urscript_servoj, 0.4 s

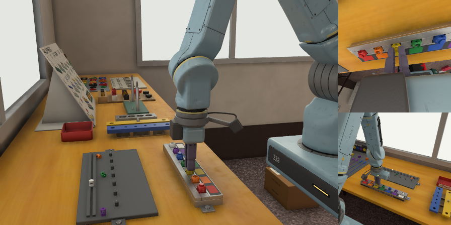R joints -6 31 2 130 -11 21 9, 445 54 42, 2 0 -100, -1 -100 0, 8. Torso joints 451. Base. Camera 626 693 321, -20 -95 -24, -98 21 -1
servoj([-0.1072, 0.5495, 0.0436, 2.2638, -0.1868, 0.3613, 0.1521])
rq_move(227)
set_torso([0.451])
set_base([0.000, 0.000, 0.0000])

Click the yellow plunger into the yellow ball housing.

servoj([-0.1069, 0.5421, 0.0446, 2.2638, -0.1876, 0.3693, 0.1493])
rq_move(255)
